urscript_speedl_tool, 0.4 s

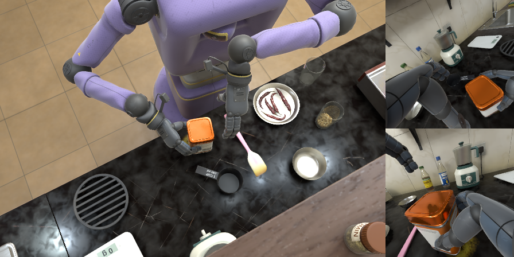R -18 978 338, 81 58 13, 17 -1 -99, 67, tips 15 -1 106, 26 82 107, 7 82 107. L 71 857 357, -22 97 -5, -18 1 98, 83, tips 17 17 101, 26 -98 103, 7 -98 103. Camera 1054, -2 94 35, 100 2 0

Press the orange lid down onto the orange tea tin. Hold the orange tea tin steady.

speedl(in_tool([-0.095, 0.084, -0.145, -0.05, 0.00, 0.04]), a=5) # right
rq_move(94) # right
set_thumb([0.000, 0.002, -0.003]) # right
set_index([0.000, 0.000, 0.000]) # right
set_middle([0.000, 0.000, 0.000]) # right
speedl(in_tool([-0.001, 0.001, -0.007, 0.00, 0.00, 0.00]), a=5) # left
rq_move(0) # left
set_thumb([0.000, 0.000, 0.000]) # left
set_index([0.000, 0.000, 0.000]) # left
set_middle([0.000, 0.000, 0.000]) # left
